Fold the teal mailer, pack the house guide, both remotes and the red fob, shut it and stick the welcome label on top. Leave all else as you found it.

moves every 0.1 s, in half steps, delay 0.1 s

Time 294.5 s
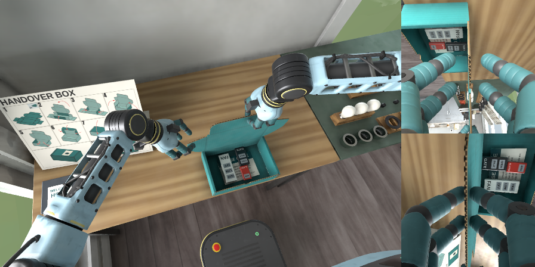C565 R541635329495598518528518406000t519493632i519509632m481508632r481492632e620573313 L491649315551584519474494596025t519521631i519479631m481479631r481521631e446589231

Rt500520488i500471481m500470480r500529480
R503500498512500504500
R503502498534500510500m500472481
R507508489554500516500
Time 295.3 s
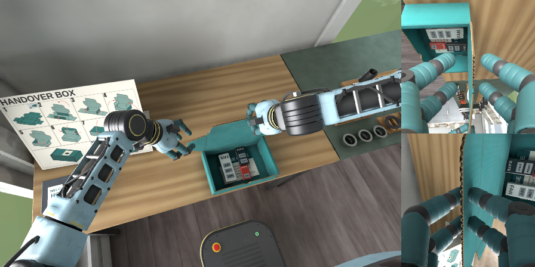C565 R542636328488588545525547415000t519493631i519506630m481505630r481492631e623574312 L491649314552584519474494596025t519521631i519479631m481479631r481521631e446589231

R513558459582498527500
R512564469579498526500
R509562476576500524500
R508548479561500519500
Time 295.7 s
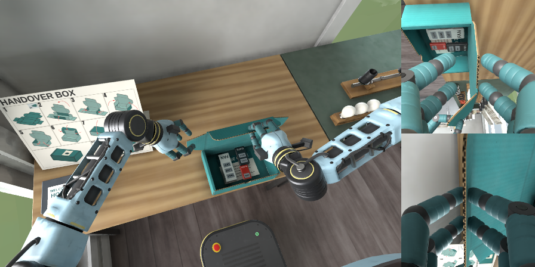C565 R544643321477552582515585450000t519493631i519505629m481505629r481492631e619585310 L491649314551584519474494596025t519521631i519479631m481479631r481521631e446589231

R507530484538498512500i500473482m500473481
R505514490519498507500
Rm500472481r500528482
hold
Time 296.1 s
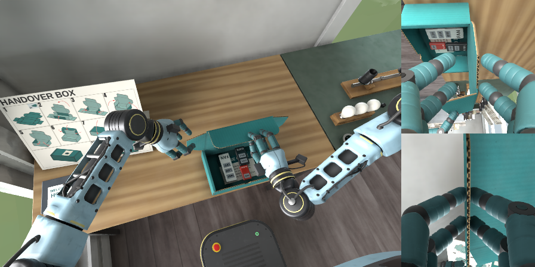C565 R544648319473526593508596475000t519493630i519506630m481505630r481493630e612593305 L491649315551584519474494596025t519521631i519479631m481479631r481521631e446589231

hold
hold
R500484504472500493500t500513494i500481490m500480489r500519490
R501462506448500485500t500503499i500495498m500495498r500505498
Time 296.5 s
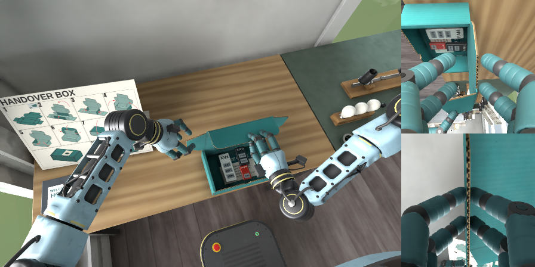C565 R544648319473525593507597476000t519493630i519506630m481506630r481493630e612594305 L491649315551584519474494596025t519521631i519479631m481479631r481521631e446589231

R503434498429500480500t500498500i500501500m500501500r500498500
R512416488426500479500t500496500i500503500m500503500r500496500
R539410490433498482500t500494500i500507500m500508500r500494500
R571414505439498485500t500487500i500514500m500515500r500488500
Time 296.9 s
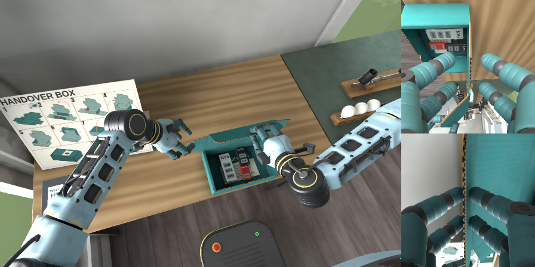C565 R545641319478555581515584447002t519490631i519508630m481508631r481490631e620585310 L491650315552584519474494596025t519521631i519479631m481479631r481521631e446589231

R603436531444496490500t500490500i500512500m500512500r500490500
R623464556444494497500t500494500
R618506573434488510500i500503500r500498500
R601540581421484525500i500501501
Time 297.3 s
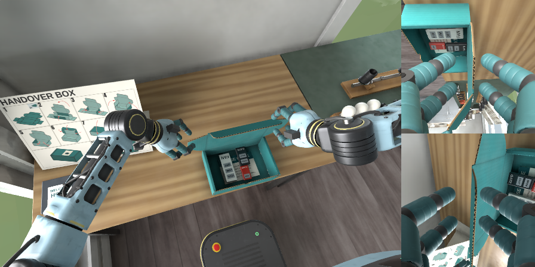C565 R560631323481581555523558422025t519479631i519521630m481521631r481479631e641573309 L491649315552584519474494596025t519521631i519479631m481479631r481521631e446589231

R579564583414482536500
R561574584412484544500
R550574585418486546500
R541566578428488544500
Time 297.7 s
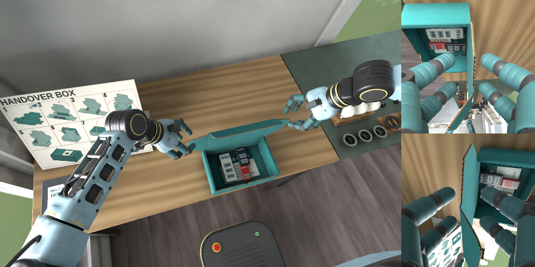C565 R573642334464593509526519405026t519479631i519521631m481521631r481479631e660570300 L491649315551584519474494596025t519521631i519479631m481479631r481521631e446589231

R526544554453492534500
hold
hold
hold
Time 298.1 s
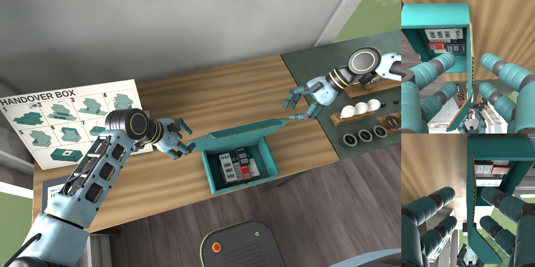C565 R577649343449584483529498404026t519479631i519521631m481521631r481479631e656576301 L491650315551584519474494596025t519521631i519479631m481479631r481521631e446589231

hold
hold
hold
R500500500
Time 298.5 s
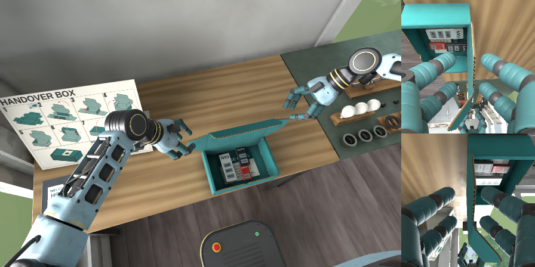C565 R577649342448584483528498404026t519479631i519521631m481521631r481479631e656576301 L491649315551584519474494596025t519521631i519479631m481479631r481521631e446589231

R497500499 L499500498
hold
hold
hold
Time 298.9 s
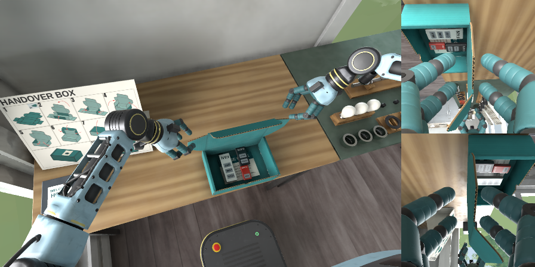C565 R576649343448584483528498404026t519479631i519521631m481521631r481479631e656576301 L491650315551584519474494596025t519521631i519479631m481479631r481521631e446589231

hold
R493514493501502502500t500504500i500495500m500496500r500505500 L509514504t500495500i500505500m500504500r500495500
R485528488 L520528509497500499500
R480542482503504501500t500504500i500495500m500496500 L527542514i500505500m500504500
R477544481506504501500t500501500i500497499r500503499 L529546517494502499500t500497499i500506498m500506498r500494498
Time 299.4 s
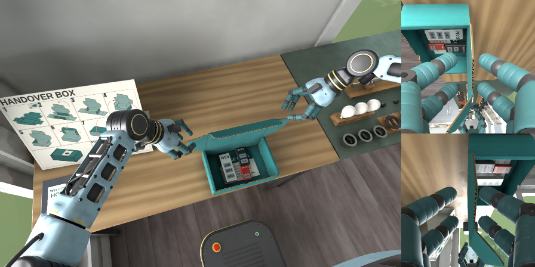C565 R575651342448584484528499404020t519482631i519518631m481519631r481482631e656577301 L492651316552584519474494596019t518517631i519482631m481482631r481518631e447590232

R477546479t500508497i500487495m500488496r500512495 L530546519t500499500i500501500m500501500r500499500
R477544479506504501500t500503499i500494498m500496499r500505499 L529542517496502500500
R485532483t500508497i500486495m500487495r500513495 L521530511m500499501
Rt500497502i500506502m500504502r500494502
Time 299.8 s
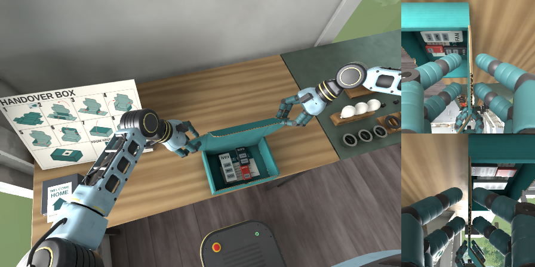C565 R572659339447584487526501403006t519488629i519510629m481511629r481490628e654581301 L496659319553584516475498597014t518515631i519485631m481485630r481515631e451594237

R497506495r500493503
Ri500510504m500508504r500490504
Ri500505502m500504502r500495502
Rr500499500
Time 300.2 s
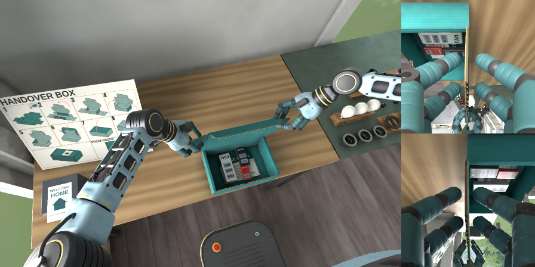C565 R570661338447584488525502403013t519485631i519514630m481514631r481485631e653582301 L498661319552584515475498597014t518515631i519485631m481484631r481515631e453596238

hold
hold
R502498496
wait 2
R501498497
hold
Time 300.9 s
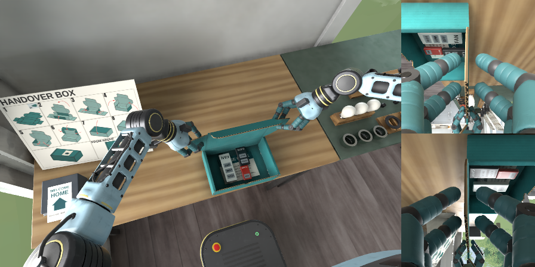C565 R571661338447584488525502403015t519485631i519516631m481516632r481484631e654582301 L498661320552584515475498597014t518515631i519485631m481484631r481515631e453596238

hold
Rt500505500i500494500m500494500r500505500 Lt500495500i500505500m500505500r500495500
hold
Rt500505500i500494500m500494500 Lt500495500i500505500m500505500
Rt500505500i500494499m500494499r500505500 Lt500495500i500505500m500505500r500495500
Rt500505500i500494500m500494500r500505500 Lt500495500i500505500m500505500r500495500
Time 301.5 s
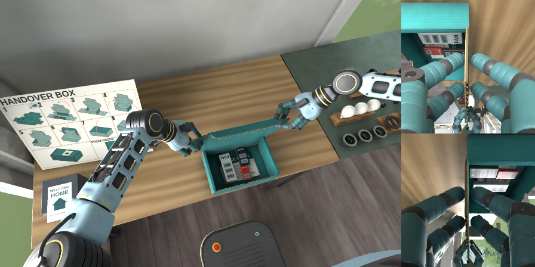C565 R571661338447584488525502403004t519490631i519510631m481510632r481489631e654582301 L498661320552584515475498597005t518510631i519489631m481489631r481511631e453595238

Rt500505500i500495500r500505500 Lt500495500i500505500m500505500r500495500
R500498493500514500500t500502499i500499499m500498499r500501499 L502498492502486499500t500499500i500501500m500501500r500497500
R502500485500538500500t500509495i500487493m500487493r500512494 L506500482500462500500t500492496i500513494m500512494r500489494
R502502473500564500500t500516491i500476486m500476485r500523487e536478483 L510502475500436500500t500485491i500524486m500523486r500478487
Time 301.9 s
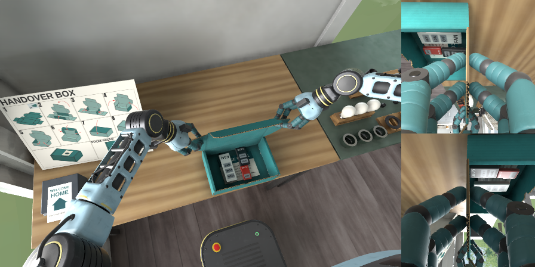C565 R571661338447584490522502402000t519492632i519508632m481508632r481491631e654581301 L498661319552584517472498596000t518508632i519491632m481491632r481508632e453595238

R501500464501582502500t500521488i500470480m500469479r500529481 L518502468501418497500t500480487i500531479m500530480r500471480
R497500457499590503500 L521500466501410497500i500529480r500473482
R492500456499592506500i500472481r500526483 L527500467502406496500i500528481
R486500457499594506500m500470480 L532500471502404496500t500481489i500527482r500474483
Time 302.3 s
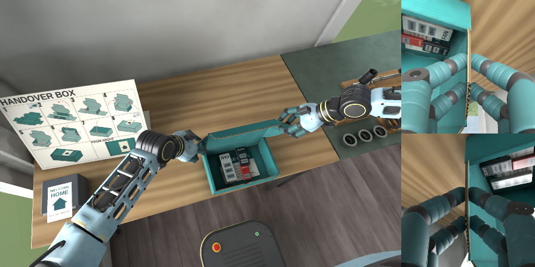C565 R571661334448584513479502402000t519493631i519506630m481507631r481494630e660578298 L500661315540584537434498575000t518507630i519494630m481493631r481505630e448594229

R481500462501596506500 L535500476504404495500
R476500465504598507500 L538500481507404496500
R471500468507600507500 L540500485508402498500
R470502469511598510500 L541502487512402497500
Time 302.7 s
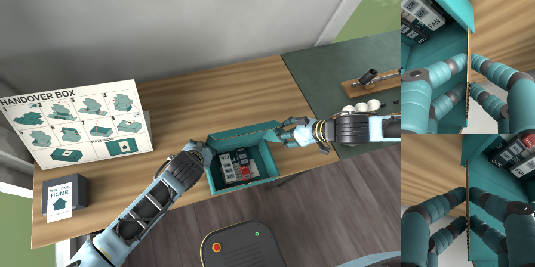C565 R569662328460583538433502425000t519493631i519506630m481506631r481493630e661585294 L505662312517583553406498533000t518507630i519494630m481493630r481506630e450599222

R470504467515598512500 L543506486518402496500
R475514459528588518500e422596480 L542516477533410496500
R482528448543576525500e427598461 L538528463549424500500e589576457
R493544439563554530500e437594443 L532544450569444505500e579558438
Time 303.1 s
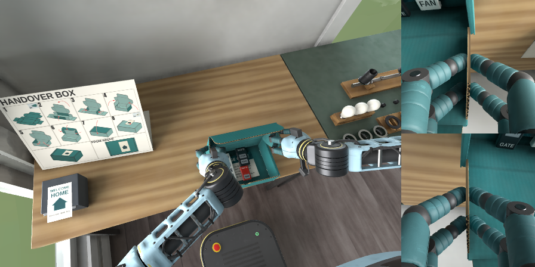C565 R565663323480576561405501468000t519493631i519506630m481506631r481493630e651600292 L510663309488576564402500482000t518507630i519494630m481493630r481506630e462613220

R503560432577532530500e444590428 L526560439583468513500e565542430
R510572435587512527500e447580425 L521572438587488519500e558532441
R514578442588498521500e439572427 L516578441587504527500e557528467
R512566455572490514500 L516566453568512524500
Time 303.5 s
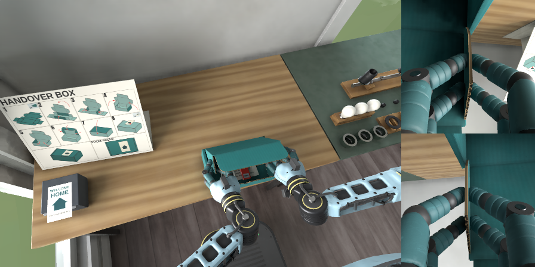C565 R565671314484542589401495485000t518493631i519506630m481507631r481494630e642614282 L513671301469541586407505464000t518507630i519494630m481492631r481505630e473621210

R507544470547492508500 L512542469544512515500
hold
hold
L503500498501500502500
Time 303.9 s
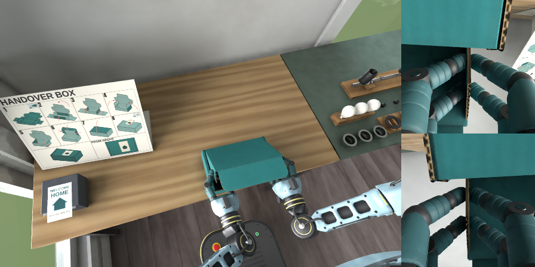C565 R566677310479516596402495480000t519493631i519506630m481506631r481493630e635620275 L515677297472516595405506471000t518507630i519494630m481493630r481506630e479624209

R501500494 L503498498
hold
Rt500515492i500478487m500477486r500521488
Rt500505498i500492497m500492497r500507497
R501500494t500499500i500501500m500501500r500499500
R502500492t500497500i500503500m500503500r500497500
